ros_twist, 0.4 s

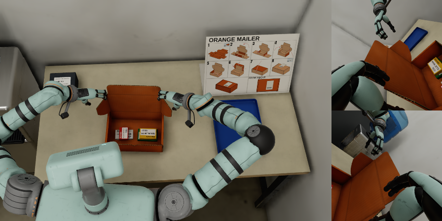R 492 -179 267, 22 28 -93, 42 84 35, 56, tips 13 5 105, 18 74 106, 3 74 106. L 494 104 246, 23 -22 -95, -33 90 -28, 56, tips 13 -6 105, 18 -74 106, 3 -74 106. Base. Camera -238 -185 1572, 47 1 -88, 6 -100 3

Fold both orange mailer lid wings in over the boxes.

right_twist: {linear: {x: -0.036, y: 0.105, z: 0.062}, angular: {x: 0.31, y: -0.13, z: -1.14}}
right_gripper: {position: 0.081}
right_thumb: {thumb_x: 0.000, thumb_y: -0.023, thumb_z: -0.004}
right_index: {index_x: 0.000, index_y: 0.021, index_z: -0.004}
right_middle: {middle_x: 0.000, middle_y: 0.024, middle_z: -0.002}
left_twist: {linear: {x: 0.010, y: 0.020, z: 0.012}, angular: {x: -0.01, y: 0.23, z: 0.31}}
left_gripper: {position: 0.066}
left_thumb: {thumb_x: 0.000, thumb_y: 0.000, thumb_z: 0.000}
left_index: {index_x: 0.000, index_y: 0.000, index_z: 0.000}
left_middle: {middle_x: 0.000, middle_y: 0.000, middle_z: 0.000}
cmd_vel: {linear: {x: 0.000, y: 0.000}, angular: {z: 0.000}}
